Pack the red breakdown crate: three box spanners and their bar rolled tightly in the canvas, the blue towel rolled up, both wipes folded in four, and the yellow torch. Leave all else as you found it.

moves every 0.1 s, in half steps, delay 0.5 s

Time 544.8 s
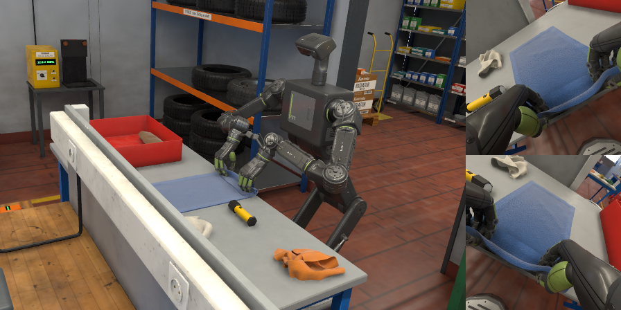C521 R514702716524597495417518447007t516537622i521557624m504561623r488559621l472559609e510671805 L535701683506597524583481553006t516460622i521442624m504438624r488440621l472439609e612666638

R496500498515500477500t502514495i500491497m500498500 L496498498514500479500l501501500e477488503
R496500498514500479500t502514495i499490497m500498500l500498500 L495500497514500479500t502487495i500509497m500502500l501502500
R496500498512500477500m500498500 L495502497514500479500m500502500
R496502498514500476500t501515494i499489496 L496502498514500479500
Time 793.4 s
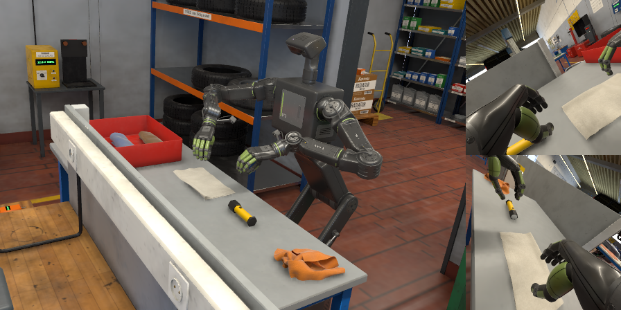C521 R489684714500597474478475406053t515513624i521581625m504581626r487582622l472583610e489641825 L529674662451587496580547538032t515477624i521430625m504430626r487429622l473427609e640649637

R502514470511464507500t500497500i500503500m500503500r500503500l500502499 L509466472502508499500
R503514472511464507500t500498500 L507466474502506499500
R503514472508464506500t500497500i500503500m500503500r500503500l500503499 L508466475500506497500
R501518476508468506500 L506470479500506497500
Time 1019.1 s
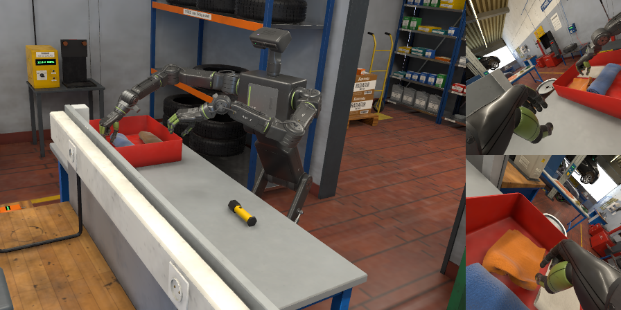C521 R373689754496600496425494434004t515533624i515562625m506543574r490540566l479539559e434621833 L460649690462591517592537509032t515476624i521430625m504430625r487429621l473427609e573640680

R508506506t500503501i500497501
R509506505t500503500i500496500
R509506505502498499500t499504500i500495500
R511506507t500504499i501495499
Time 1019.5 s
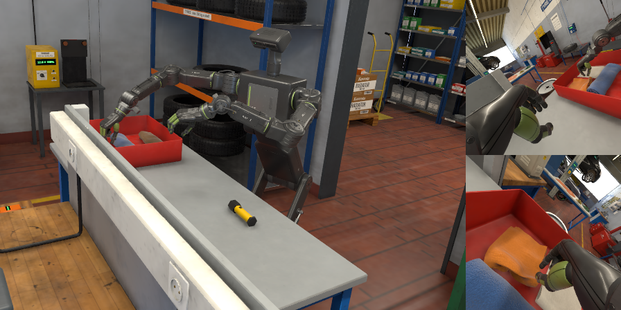C521 R374691756497600497425496434000t515536624i516558625m506544574r490540566l479539559e434621833 L460649690462591517592537509032t515476624i521430625m504430625r487429621l473427609e573640680

R511506507t501509497i502491497m500500498r500500498l500500498
R511508507t501508497m500500497r500500497l501500497
R509508505502500499500t500505498i500495498m500500497
R509508505t500505499m500500497r500500497l501500498
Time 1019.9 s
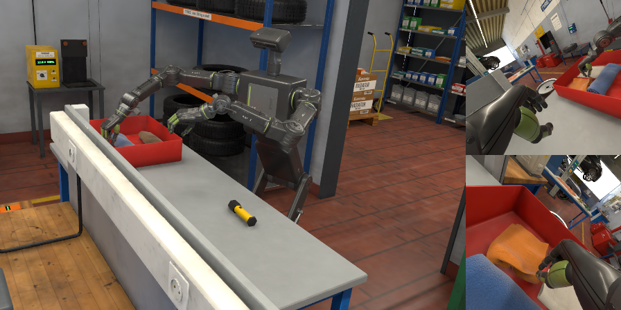C521 R375693757497600498425497434000t515540625i516555626m506544574r490540566l479539559e435622834 L460649690462591517592537509032t515476624i521430625m504430625r487429621l473427609e573640680

R509508505502500499500t501507498i501494498m500500497r500501498l500501498
R509508505t501511496i502489496m500500497r500501497
R509506505t501512496i502488496m500500497r500500497l500500498
R508506504t501512496m500500497r500500497l500500498
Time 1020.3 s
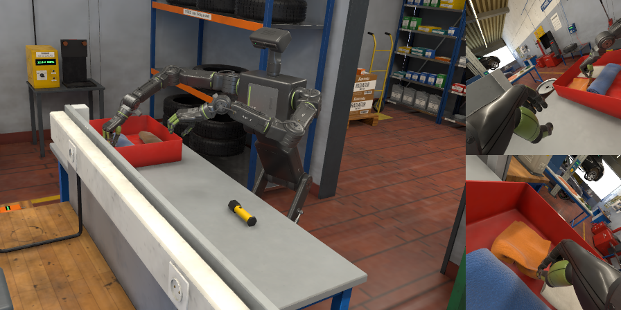C521 R376695758498600499425498433000t515542624i517552626m506544572r490540564l479539558e435622835 L460649690462591517592537509032t515476624i521430625m504430625r487429621l473427609e573640680

R505508503502500499500m500500497r500501497l500501498
R505508503i502488495m500500497l500501498
R506508501r499501498l500501498
R506508501m500501498r499501498
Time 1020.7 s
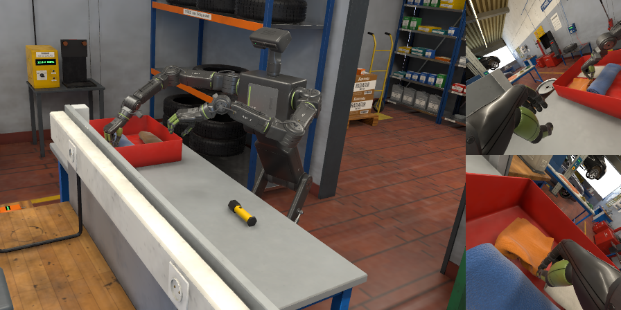C521 R378698759499600500425499433000t515542624i517552626m506544569r490541561l479540555e435623836 L460649690462591517592537509032t515476624i521430625m504430625r487429621l473427609e573640680

R504508502l500501499
R504506502r500501499
R503502500
hold
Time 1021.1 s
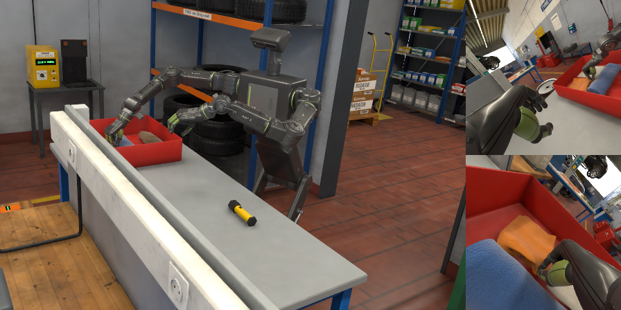C521 R379700760500600501425500433000t514542624i517552626m506544565r490541558l479541553e435624836 L460649690462591517592537509032t515476624i521430625m504430625r487429621l473427609e573640680

hold
R503492500
R503482497
R502476496
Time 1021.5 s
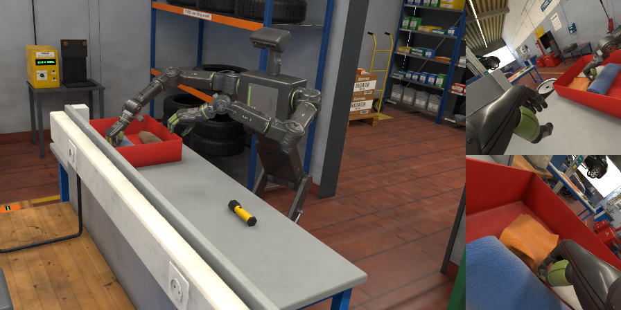C521 R379702760500600500425500433000t514542624i517552625m506545563r490542556l478542551e435624835 L460649690462591517592537509032t515476624i521430625m504430625r487429621l473427609e573640680

R503474495
R506474492498500501500r500501500
R508476488e500492490
R507480484e499488486
R508482478498500501500
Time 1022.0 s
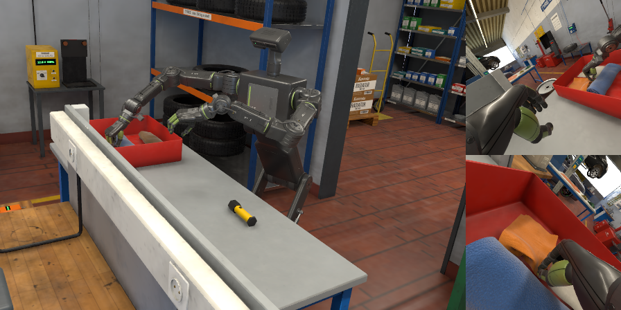C521 R379701760500600501425500433000t514542624i517552625m506545563r490542556l478542551e435624835 L460649690462591517592537509032t515476624i521430625m504430625r487429621l473427609e573640681

R511484476
R513482474498500501500t501509497i501492497m500501498r500501499l500500499
R513484474498500501500t501504498i501496499m500500501r500499500l501500500
R513484474497500503500i501496499m500499502r500499502l501499502
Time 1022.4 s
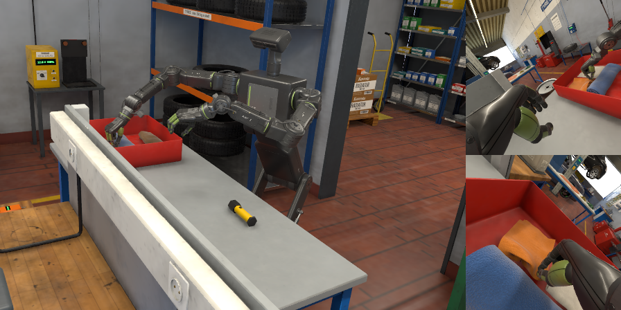C521 R379696758500600500425500433000t514542624i517552625m506545563r490543556l478542551e435622836 L460649690462591517592537509032t515476624i521430625m504430625r487429621l473427609e573639680

R513484474t501503498i501496499m500499504r500498503l501499503
R511486476m500499504r500499503
R509490485r500499502l500499502
R505494496
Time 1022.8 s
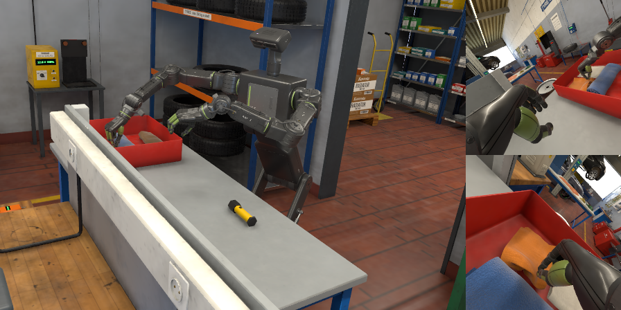C521 R380694753499600499425499433000t514542624i517552625m506545563r490543556l478542551e434621833 L460649690462591517592537509032t515476624i521430625m504430625r487429621l473427609e573639680

Rm500500501r500500501
Ri501497499
hold
hold
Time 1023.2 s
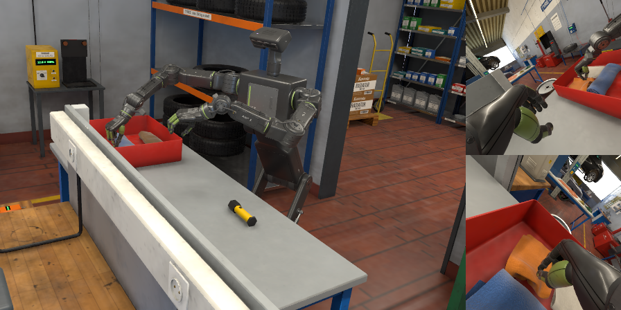C521 R382691748498600498426497433000t514541624i517552626m506544565r490542558l479541553e434620830 L460649690462591517592537509032t515476624i521430625m504430625r487429621l473427609e573639680

R504506502
R507516502
R508518504
R509516505502500499500
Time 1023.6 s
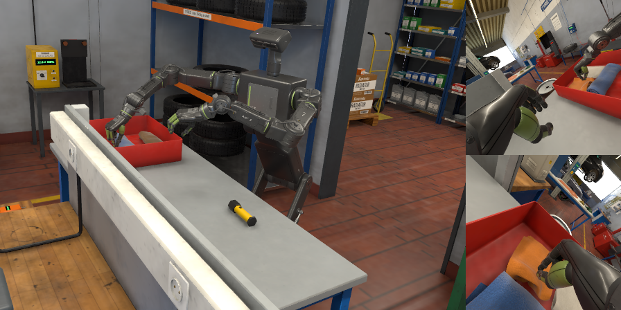C521 R383690746498600498425497433000t514541624i517552626m506544568r490541560l478540554e434620830 L460649690462591517592537509032t515476624i521430625m504430625r487429621l473427609e573639680

R508514506
R509514505502500499500
R509512505
R509510505502500499500
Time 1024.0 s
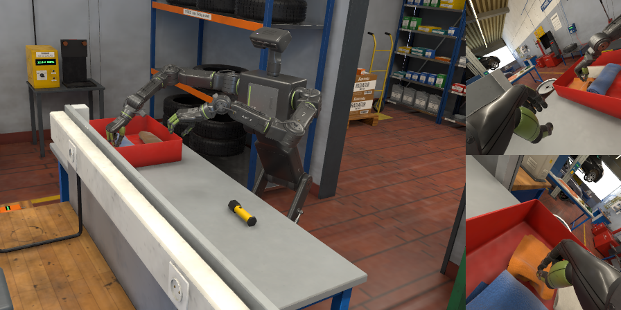C521 R383693747498600498425497433000t515541624i518552626m506544568r490542560l478540554e434621830 L460649690462591517592537509032t515476624i521430625m504430625r487429621l473427609e573639680

R508508506t501506498i500495498r500500501l500500501
R508508506t501510497i501490496m500500499r499500500l501500500
R508508504502500499500t501512496i501489495m500500497r499501498l500501498
R507508502
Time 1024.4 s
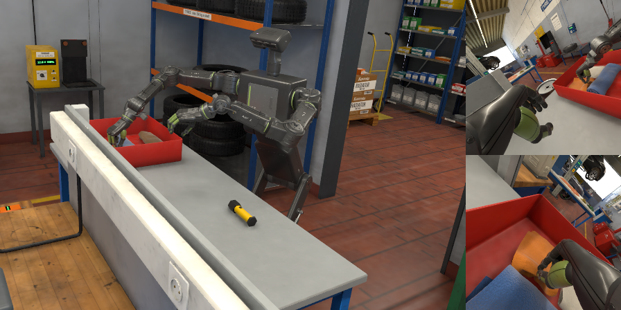C521 R385697748499600499425499433000t515541624i518552626m506544568r490542560l478540554e434622830 L460649690462591517592537509032t515476624i521430625m504430625r487429621l473427609e573639680

R507508502m500500497r500501497
R507508502502500499500i502489496m500501498r500501497l500501498
R507508502t503512496m500501498
R504506502i502488496
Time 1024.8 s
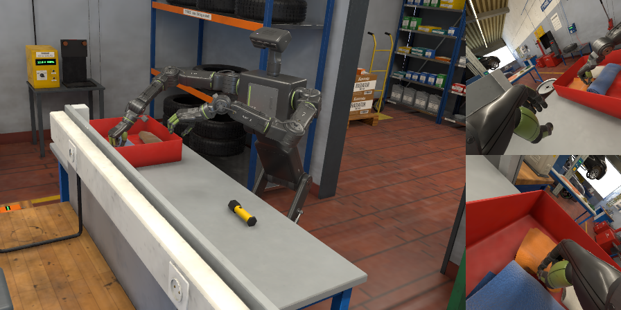C521 R386699749500600500425500433000t514542624i517552625m506544567r490542560l479540555e434623830 L460649690462591517592537509032t515476624i521430625m504430625r487429621l473427609e573639680

R504504502
hold
Rt502512496
R503500503
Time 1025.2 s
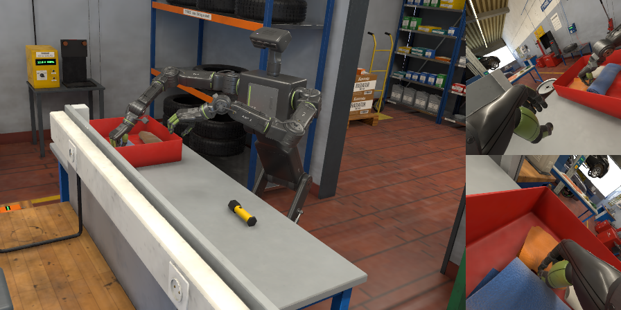C521 R387701749501600501425501433000t514542624i517552625m506544564r490543557l478541552e434623830 L460649690462591517592537509032t515476624i521430625m504430625r487429621l473427609e573639680

R501490502t502508498i501492497m500500502r500499502l501499501
R500478500t502500499i500500499m500499507r500498506l501499503
R499468498498500501500t502495500i499505500m500500508r500498505l501498507
R498464501t501494500i499506500m500500506r500498507
R497462503498500504500i499506500m500500505r500499505e502488506
